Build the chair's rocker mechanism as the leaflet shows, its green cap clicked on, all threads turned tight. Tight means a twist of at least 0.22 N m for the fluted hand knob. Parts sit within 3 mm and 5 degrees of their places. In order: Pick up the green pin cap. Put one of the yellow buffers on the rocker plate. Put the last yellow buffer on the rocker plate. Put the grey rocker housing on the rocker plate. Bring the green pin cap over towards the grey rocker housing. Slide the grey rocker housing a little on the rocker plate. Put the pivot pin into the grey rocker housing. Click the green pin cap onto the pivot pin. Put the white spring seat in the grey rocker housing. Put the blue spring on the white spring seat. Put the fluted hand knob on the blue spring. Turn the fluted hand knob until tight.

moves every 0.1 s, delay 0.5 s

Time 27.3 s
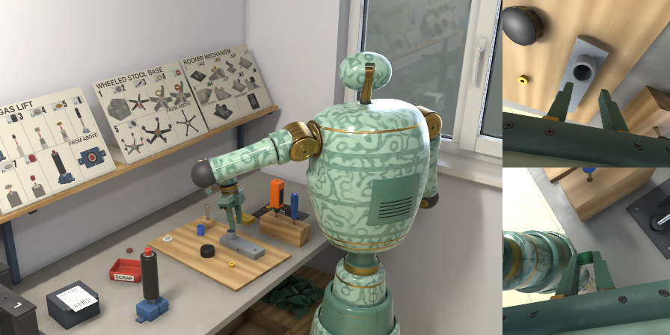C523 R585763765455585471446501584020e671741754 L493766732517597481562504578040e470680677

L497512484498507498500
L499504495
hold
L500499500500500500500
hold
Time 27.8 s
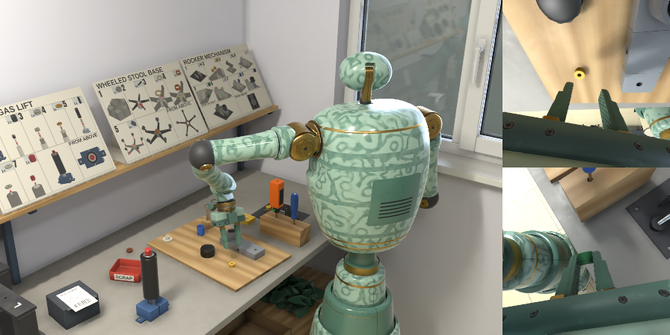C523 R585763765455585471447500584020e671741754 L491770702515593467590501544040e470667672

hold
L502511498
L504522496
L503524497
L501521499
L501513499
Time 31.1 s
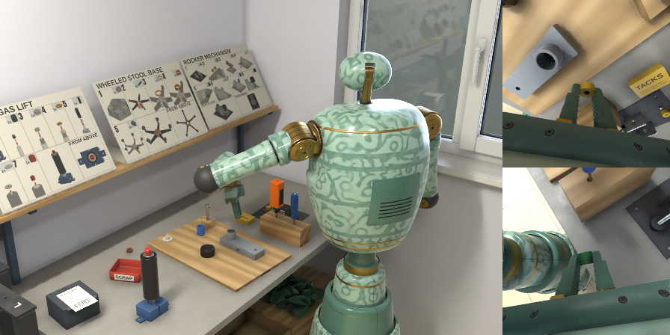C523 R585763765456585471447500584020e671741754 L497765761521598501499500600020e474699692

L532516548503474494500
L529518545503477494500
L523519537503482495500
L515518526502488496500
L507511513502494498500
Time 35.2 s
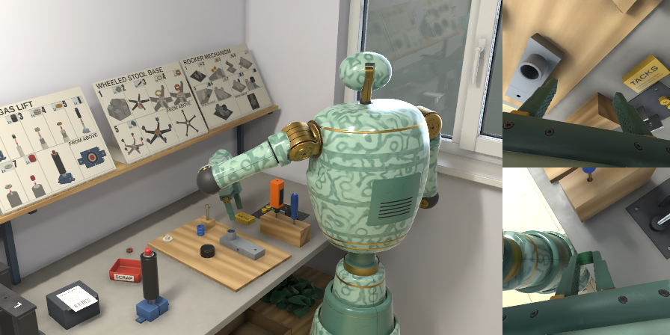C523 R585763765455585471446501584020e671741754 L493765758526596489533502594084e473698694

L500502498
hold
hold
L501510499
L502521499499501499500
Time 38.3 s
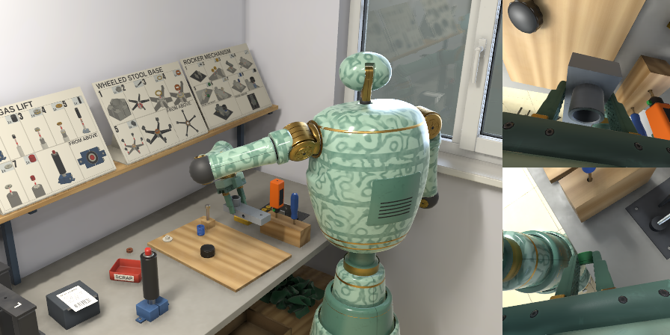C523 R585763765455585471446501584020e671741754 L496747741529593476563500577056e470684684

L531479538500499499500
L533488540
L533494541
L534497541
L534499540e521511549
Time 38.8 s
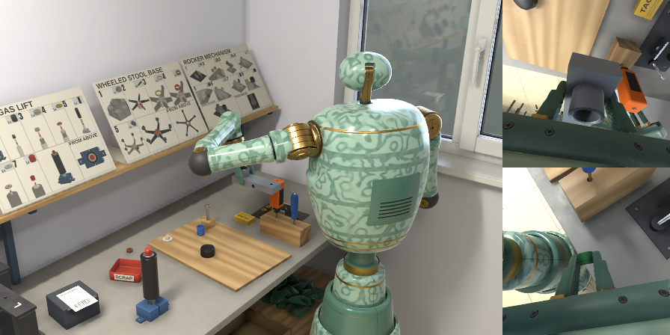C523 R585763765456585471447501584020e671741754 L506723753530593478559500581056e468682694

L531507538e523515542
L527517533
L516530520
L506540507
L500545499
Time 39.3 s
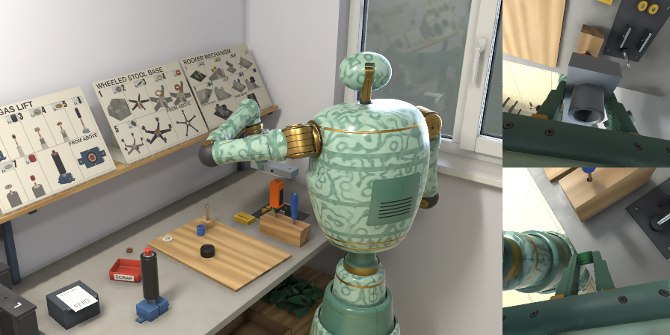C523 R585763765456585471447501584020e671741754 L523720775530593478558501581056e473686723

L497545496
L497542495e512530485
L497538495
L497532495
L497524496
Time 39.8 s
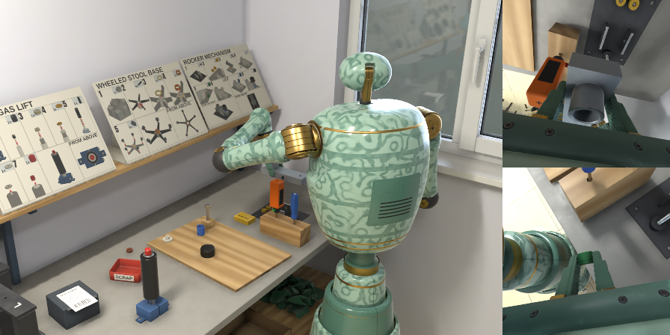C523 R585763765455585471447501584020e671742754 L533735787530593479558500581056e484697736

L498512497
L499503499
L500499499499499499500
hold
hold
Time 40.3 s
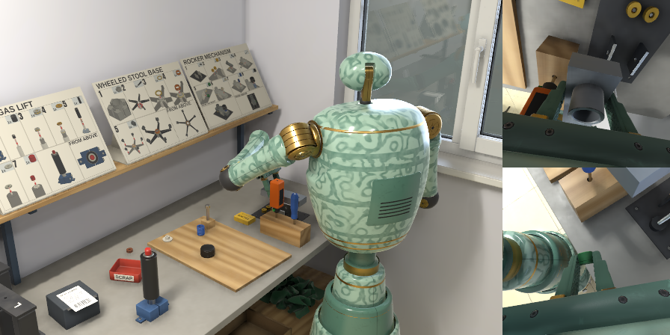C523 R585763765455585471447501584020e671741754 L531758785530593478558500581056e491713729

L500498514
L500499529
L500499540499500499500
L500500544500500499500
L500501537
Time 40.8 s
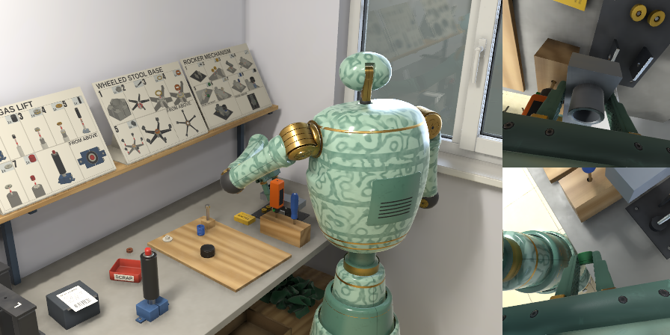C523 R585763765455585471446501584020e671741754 L531759785530593478558500582056e491714728

L499502526
L499501513
hold
L500498499500500499500
hold
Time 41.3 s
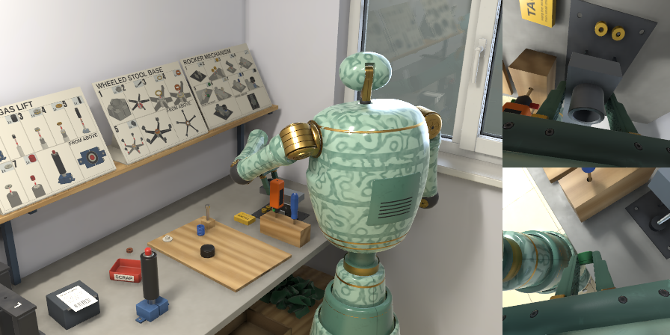C523 R585763765456585471447501585020e671741754 L531760802531592477558501581056e500711742

L500499500
L500501500
L500504500
L500506499
L500505499
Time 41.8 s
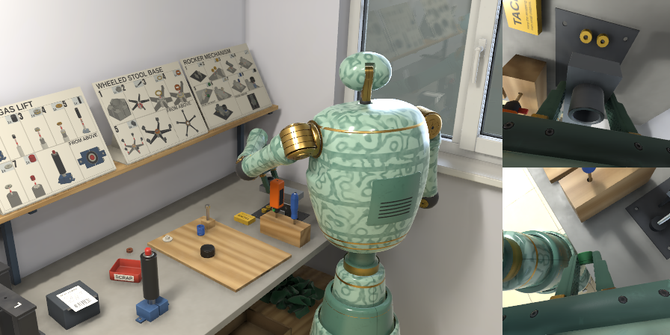C523 R585763765455585471446501584020e671741754 L531761807531592478558500582056e504710747

L500502500
L500499500
hold
hold
hold
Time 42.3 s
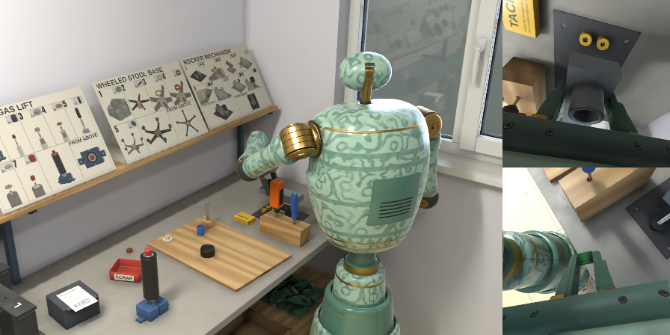C523 R585763765455585471447501584020e671741754 L531764807531592478558500582056e505711747

hold
L501497499
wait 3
L500510500
L500521500
L501521499
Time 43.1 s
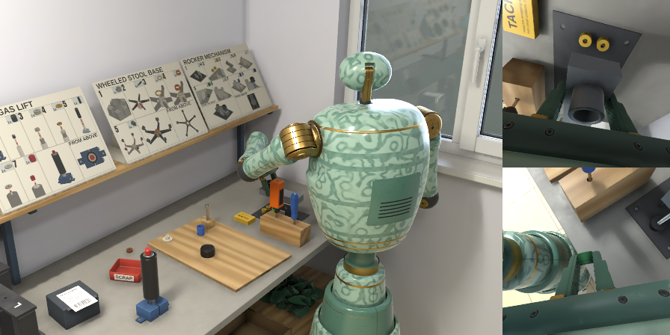C523 R585763765455585471446501584020e671741754 L531765807531593478558500582056e506711747

L501516499
L501512500
L500509500
L499504499
hold
hold
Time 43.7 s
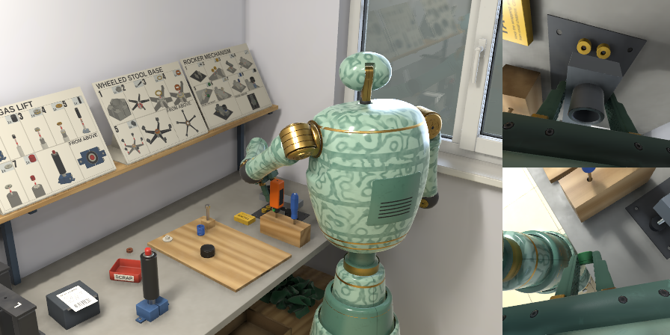C523 R585763765455585471447501584020e671741754 L530772807531592478558500581056e509713747

hold
L501505500
L501512500
L500512499
L500508499
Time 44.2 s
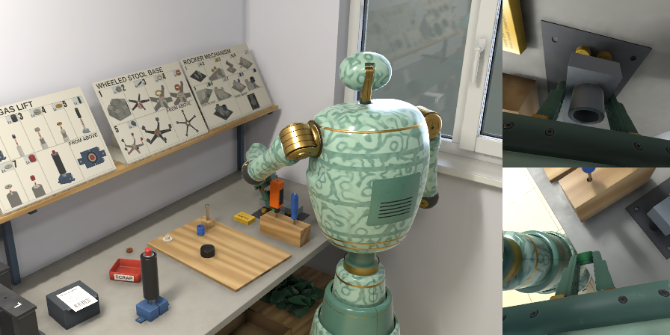C523 R585763765455585471446501584020e671741754 L530777807531592478558500581056e511714748

hold
hold
L500500500
hold
hold
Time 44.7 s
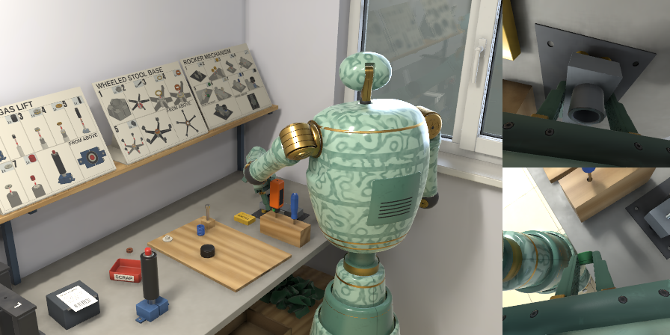C523 R585763765455585471447501584020e671741754 L530782807531592478558500581056e513715749

L501500505500505499500
L502500511500509499500
L503500514500510500500
L503500516501511500500
L502500515501510500500
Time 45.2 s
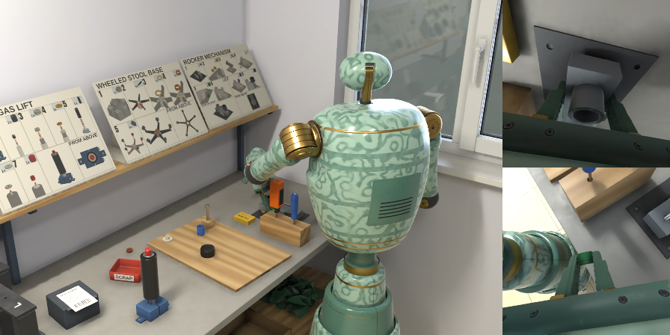C523 R585763765455585471446500584020e671741754 L531782807531592478558500581056e513715749

L501500510501507500500e531469525
Le516485511
Le505495503
Le501499499
Le500500498
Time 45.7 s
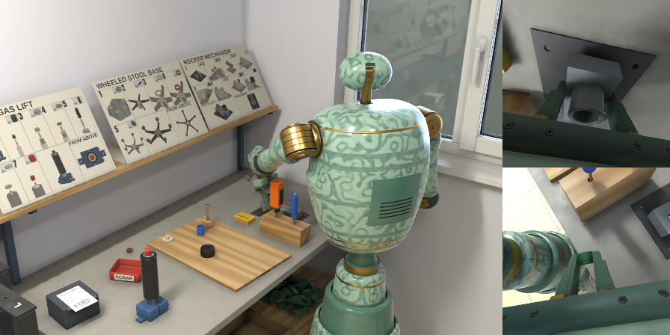C523 R585763765455585471446500584020e671741754 L531782812528592472569501572056e523707760

Le500500498
Le500500498
L500501501502501501510e500500498
Le500500499
hold
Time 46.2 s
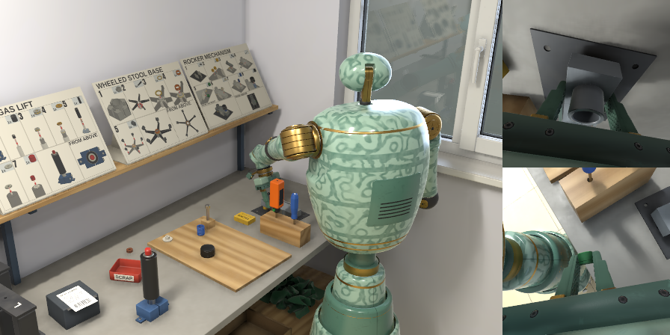C523 R585763765455585471447501585020e671742754 L532782814527592471573501568056e531699767

hold
L500500501
L501501501502500501500e483520486
L500500500504499503500e471536472
L497499498505499505500
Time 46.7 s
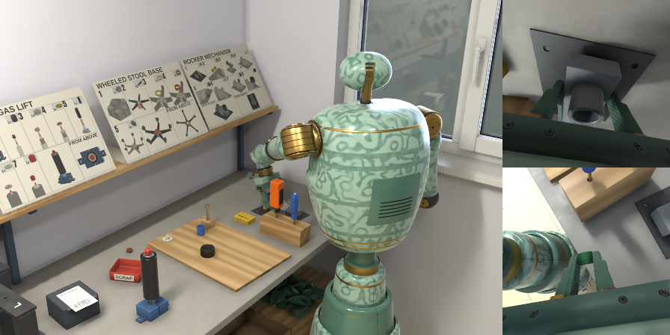C523 R585763765455585471446500584020e671741754 L532782814526592472573500568066e531698767

L499499498505499505500
L501499499506499505500
L501500499506500505500
hold
hold
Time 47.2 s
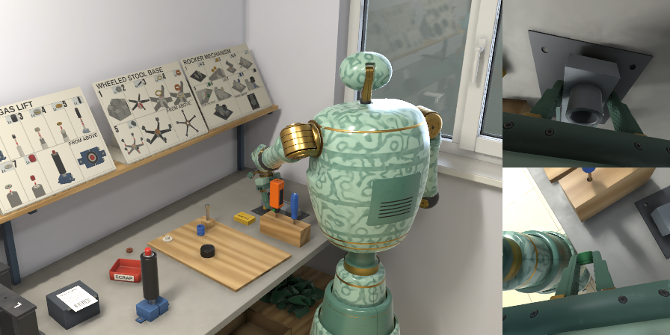C523 R585763765455585471447501584020e671741754 L532783815523594476573500568066e525706761

hold
L501499499500500500474
hold
hold
hold
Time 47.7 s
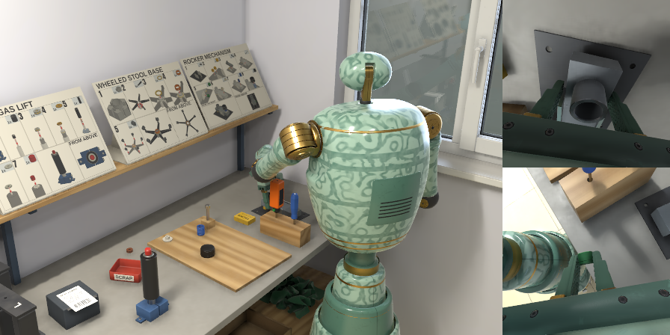C523 R585763765455585471446500584020e671741754 L532783814516597484573500568066e519714752

L500500502500501500500
L500500505500503500500
L501500508500506500500
L501500510500508500500
L500500510501508500500
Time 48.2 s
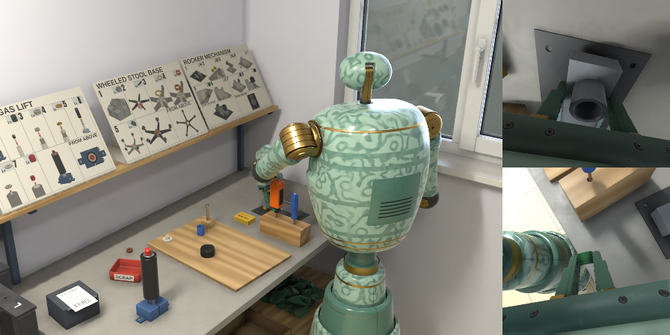C523 R585763765455585471447501584020e671741754 L532783814515597484573500568056e519714752

L500500509501507500500
L500499508501506500500
hold
hold
hold
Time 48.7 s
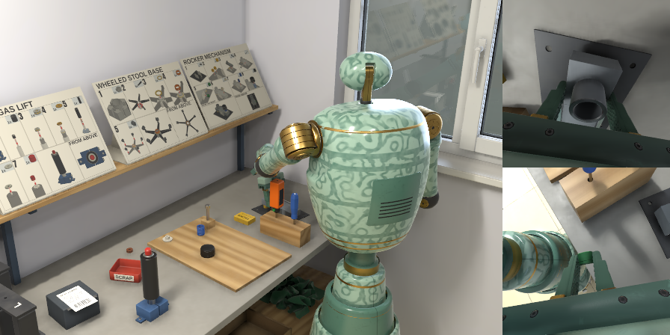C523 R585763765455585471446500584020e671741754 L532783817514597482578500563056e522711756

L500499501501500500516
hold
hold
hold
L500499499500500500504
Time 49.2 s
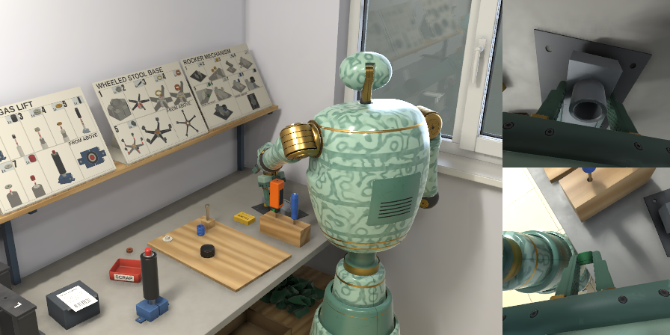C523 R585763765455585471447501584020e671741754 L532783819513597481582500558056e526707761

L499489499
L498478498
L496471495
L494470492500499500500
L486477485501497500500
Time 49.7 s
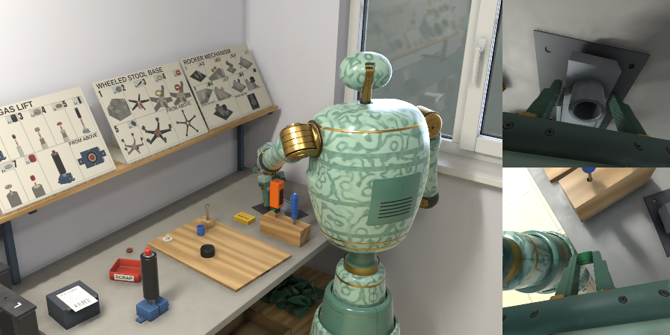C523 R585763765455585471447500584020e671741754 L532782819513597482582500558076e526707760

L476487477502494501500
L470496471502491502500
L468501469502490502500
L467504468502491503500
L467505468502491502500
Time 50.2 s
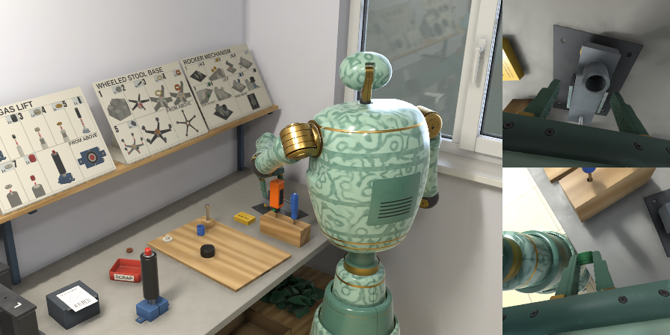C523 R585763765455585471446501584020e671741754 L530770817513598483581500559076e518710756

L470509469501493501500
L473512471501495501500
L480512477500498501500
L486510482
L493506490
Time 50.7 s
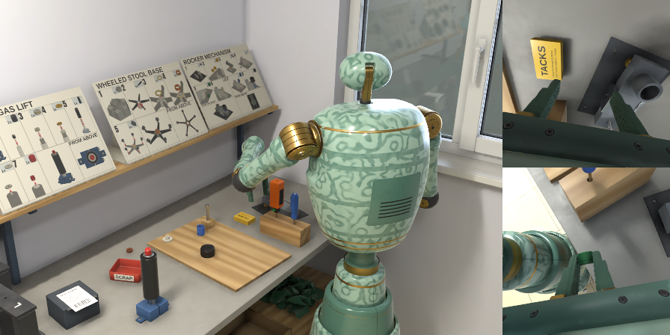C523 R585763765455585471446501584020e671741754 L513769801510599490571500571076e501717737

hold
hold
hold
L499512504500498500494
L497524507500497500500
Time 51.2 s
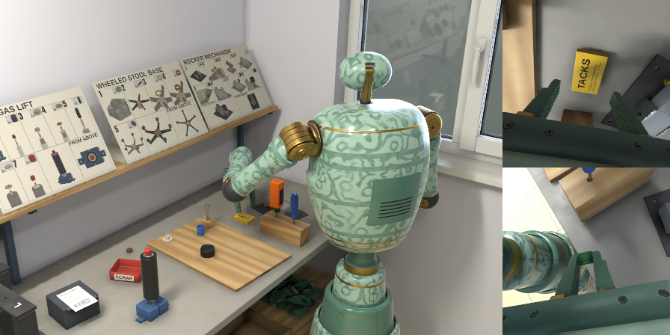C523 R585763765455585471447501584020e671741754 L502775789509599492566500575076e493719722

L498526505500498500500
L499522503
L500514501
L500505500
hold
hold
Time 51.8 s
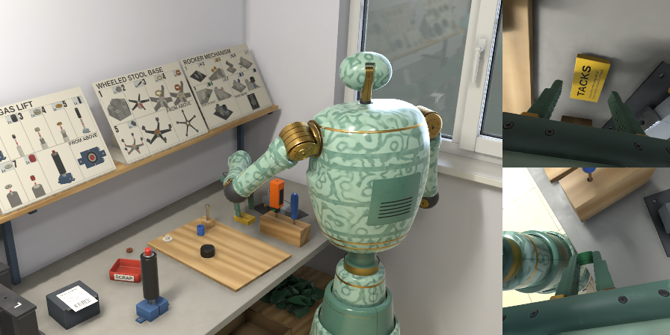C523 R585763765455585471447500584020e671741754 L501780790510599492564500576070e495720723

hold
L500500500500499500474
hold
hold
hold
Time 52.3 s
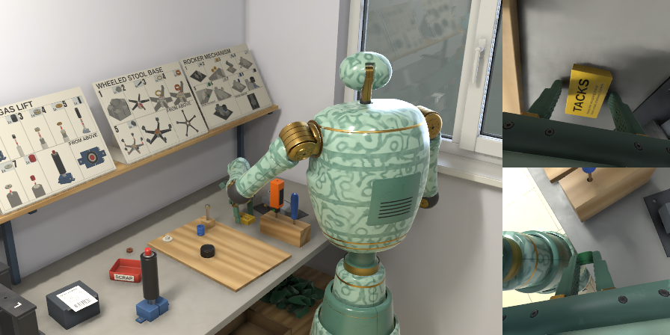C523 R585763765455585471446500584020e671741754 L501787791510599492564500577070e498722724

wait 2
L496496494
L491494488
L488495484
L489498484
L492502489
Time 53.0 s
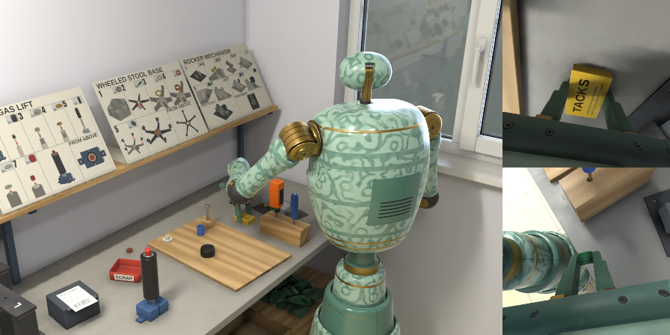C523 R585763765455585471446501584020e671741754 L501787791510599492563500577049e498722724

L495505493
L497504496
hold
hold
L500499500500500500515
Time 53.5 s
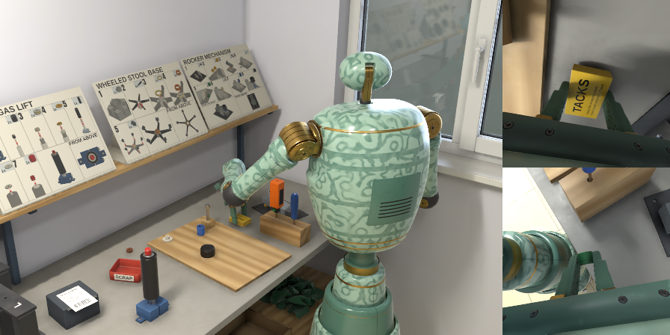C523 R585763765455585471447501584020e671741754 L495786784510599492563500577049e494721717

hold
hold
hold
L500498500
L500486500501500502500
L499471500503500504500
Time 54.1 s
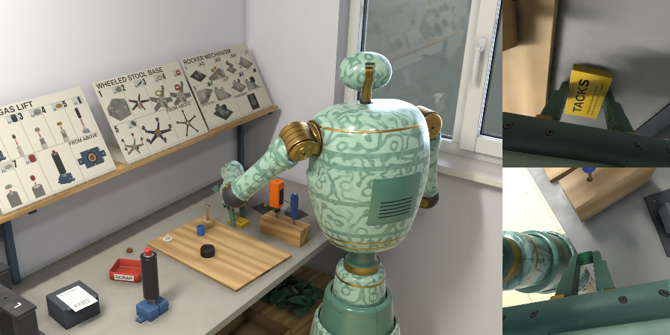C523 R585763765455585471446501584020e671741754 L495787783510599492563500577064e493721716

L496458500508500510500
L492451501513500516480e484490479
L483449501516500521500e485490477
L474453501518499523500
L465463501518499524500
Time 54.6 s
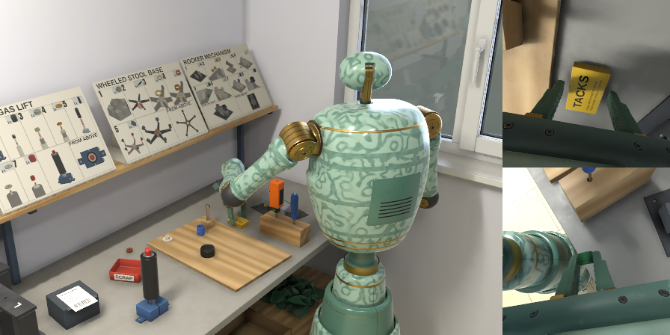C523 R585763765455585471446501584020e671741754 L495782783508599493563500577064e492721715

L460474498518499523500
L466489488516499521500
L477501477515499520500
L491510467515500519500
L502515464514500518500
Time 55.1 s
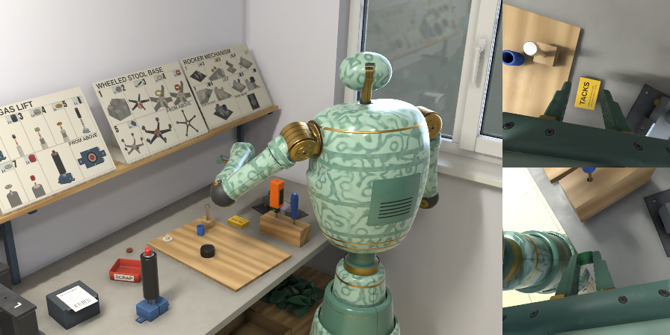C523 R585763765455585471446501584020e671742754 L485757784474594521563500578044e484715704

L502515473511500514500
L498513484507500509500
L497508493503500505500
L499503497
hold
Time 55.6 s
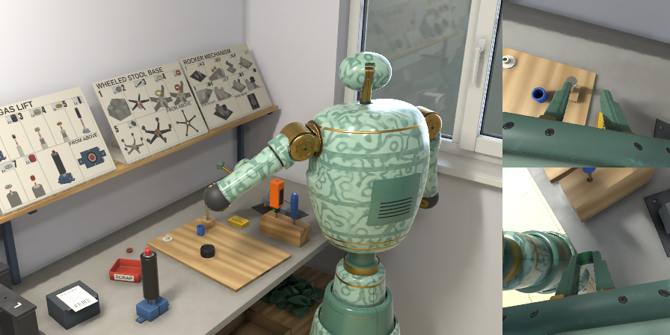C523 R585763765455585471446501584020e671741754 L473756773442568545562501579044e480708683

hold
hold
hold
L499500500
hold
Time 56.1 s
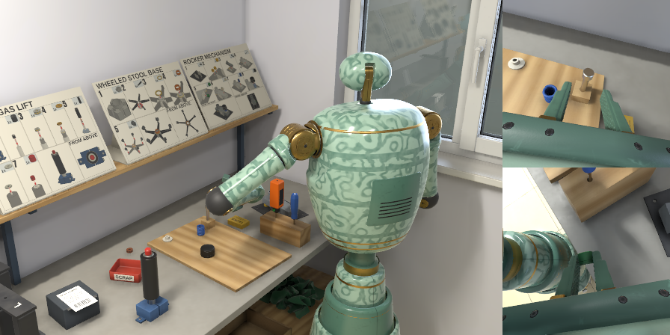C523 R585763765455585471447501584020e671741754 L473760767435556551562501578044e482708675

hold
L500500500
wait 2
Le497496503
Le490489508
L501500500e486484512
Le486483514
Le488484513
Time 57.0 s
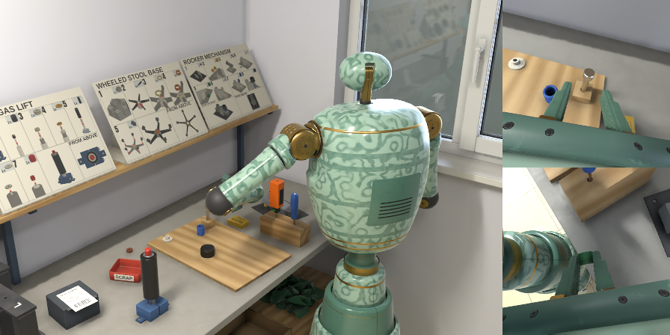C523 R585763765455585471447500584020e671741754 L472760767435556551562501578044e482708675

Le490486512
Le491486512
Le492487512
Le492487512
Le493488512
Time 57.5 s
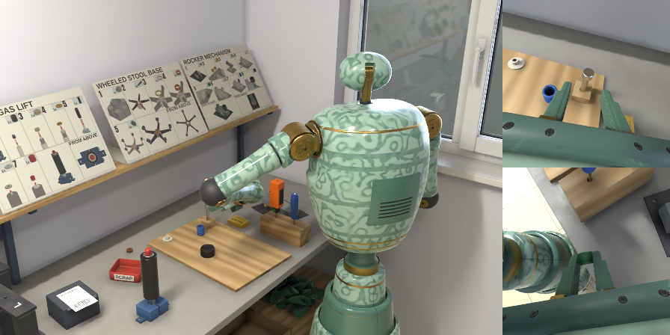C523 R585763765455585471447500584020e671741754 L472760767435556551562501578044e477702680

Le494489511
hold
hold
hold
L491501508500500499500
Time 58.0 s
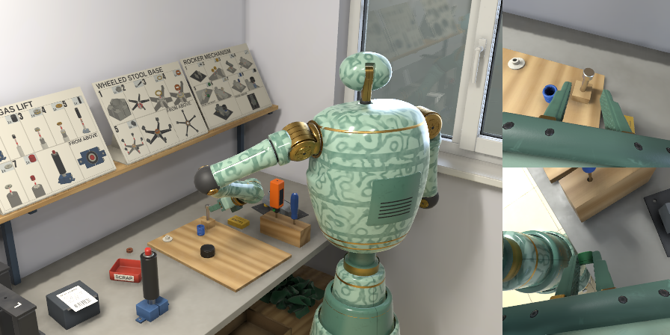C523 R585763765455585471447501585020e671741754 L472760767435556551562501578044e473695686

L482502515500499498500
L481502516
L484503513
L490501508
L496500503
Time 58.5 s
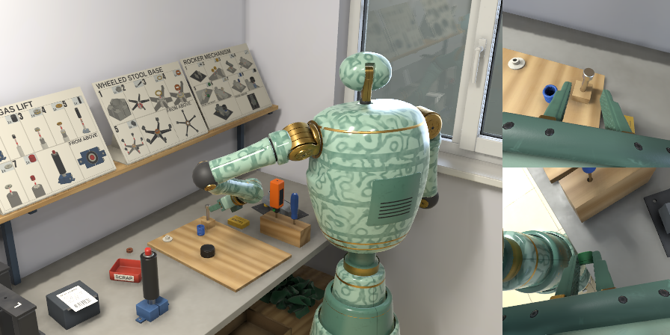C523 R585763765455585471447500584020e671741754 L471761768435556551562500579044e471692690

hold
hold
L500500500499500500465
hold
hold
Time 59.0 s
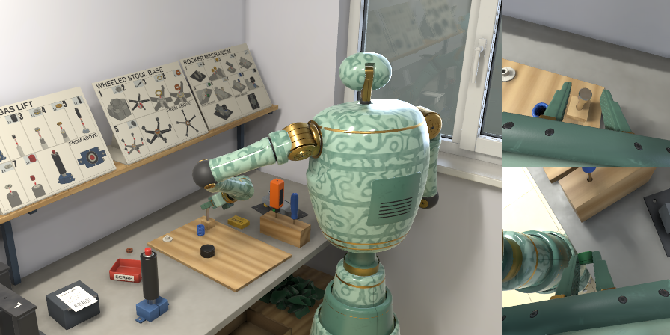C523 R585763765455585471447500584020e671741754 L464762774435557550561500579044e471692692

hold
hold
hold
R495494510 L501485500e497490498
R489489521500499500500 L502473500501500499500
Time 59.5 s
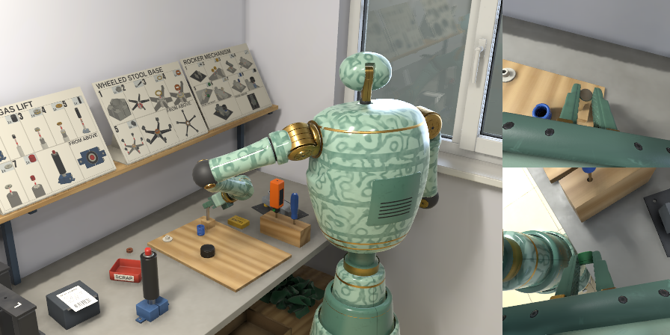C523 R585763765455585471446500584020e671741754 L463762774435558550561501579019e471692692

R483494533 L506474502502499494500
R478501541500499500500e473496528 L512484505504497488500
R476505544500498500500e470495525 L521497509506494481500
R476508545501498501500e470493523 L527508510506491475500
R477510544501499501500e470491520 L529513510506490471500
R477512544501499500500e469489520 L528514510505489470500
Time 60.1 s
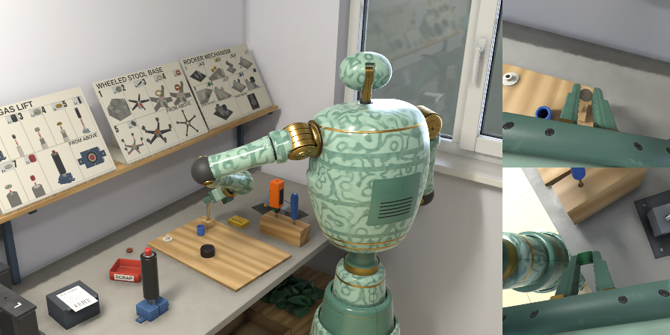C523 R582760771456585471446501584020e668741759 L464755774436559550561499579019e470688691

R477514544501498500500e468487520 L526515509504488470500
R477516543 L524515508503487471500
R478518542502499501500 L523514507501486471500
R479520541 L524514507500486471500
R483522533502499500500 L524514507498486471500
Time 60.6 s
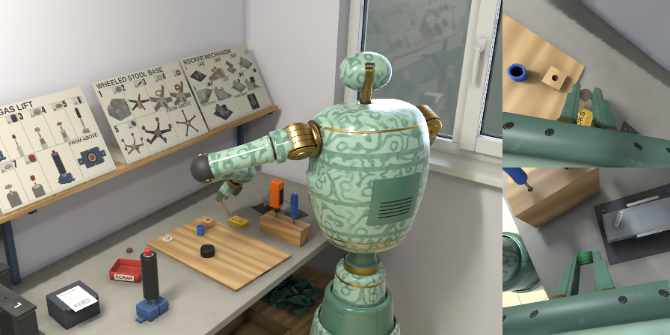C523 R569765796457585468443501582020e652737773 L477757779458577549541468586019e469687692

R488521523 L523515507497486471500
R494514512 L523515507496486471500
R499505504 L524516506494486471500
L525517507493486472500
L524519507492486473500
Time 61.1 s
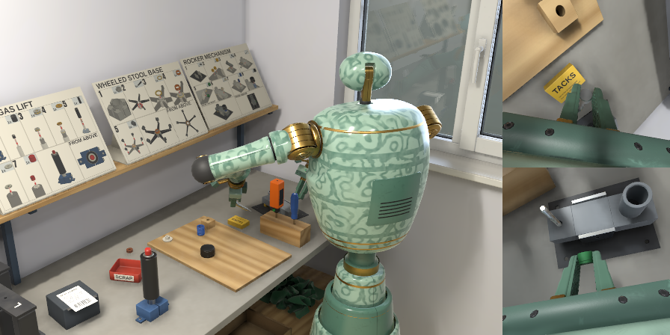C523 R557775818458584467440501580020e634727786 L490765783492589544494455589019e470689696

L520519505492489478500
L515518504493492483500
L508511502496495490500
hold
hold
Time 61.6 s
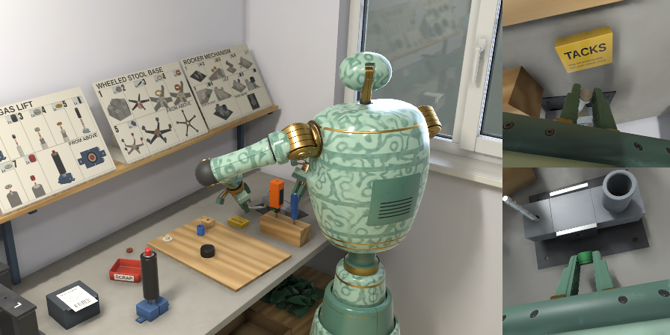C523 R554779823458585468440500580020e627721790 L505776788534587537448485584019e473697704

hold
hold
L507504500500500499500
L514508500501499499500
L514506503
L512501506
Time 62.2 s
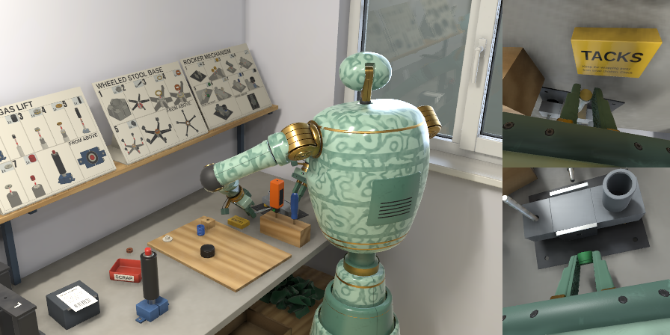C523 R554780823458585468440500580020e627721790 L509781789545583534440499580019e476701707

L511499507
L511499507e502500509
L511499508
L510499507
L506499504
